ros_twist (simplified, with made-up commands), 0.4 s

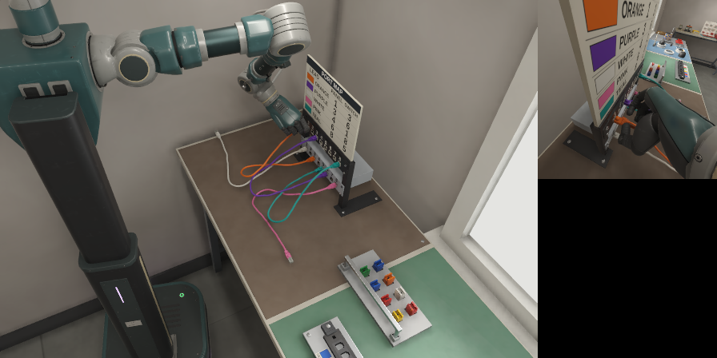R 206 -597 996, 13 -46 -88, -93 -36 6, 7, tips 17 31 107, 18 62 108, 7 43 71, -10 41 61, -22 40 55. Base. Camera -835 -306 1908, 67 -12 -73, -18 -98 0

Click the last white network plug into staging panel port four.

twist: {linear: {x: 0.075, y: 0.175, z: 0.020}, angular: {x: 0.07, y: -0.08, z: 0.34}}
gripper: {position: 0.006}
thumb: {thumb_x: 0.000, thumb_y: 0.000, thumb_z: 0.000}
index: {index_x: -0.002, index_y: 0.001, index_z: -0.002}
middle: {middle_x: 0.000, middle_y: -0.001, middle_z: 0.003}
ring: {ring_x: 0.000, ring_y: 0.001, ring_z: 0.006}
little: {little_x: 0.001, little_y: 0.000, little_z: 0.005}
cmd_vel: {linear: {x: 0.000, y: 0.000}, angular: {z: 0.000}}
